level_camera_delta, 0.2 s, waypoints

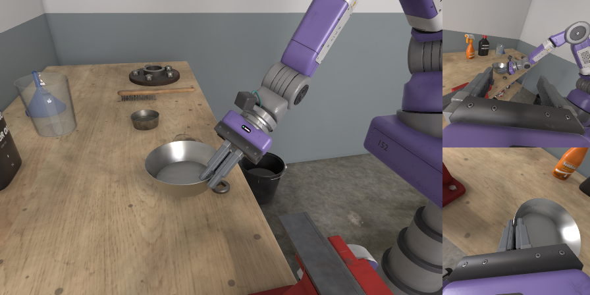R -12 316 397, -61 63 -48, -77 -35 53, 8. L 312 76 158, -69 7 72, 71 -13 69, 94. Camera 389, 1 53 85, 100 -3 0

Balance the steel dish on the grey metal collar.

R550510510501500500492 L500500500
